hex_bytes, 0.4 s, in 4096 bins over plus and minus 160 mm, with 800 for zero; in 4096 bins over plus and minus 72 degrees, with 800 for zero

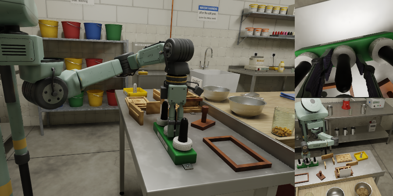R 94 253 583, 1 100 0, -3 0 100, 52. Base. Camera 1193, 1 26 97, 100 -4 0

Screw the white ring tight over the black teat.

7DD7F78008037FE822A58800800800
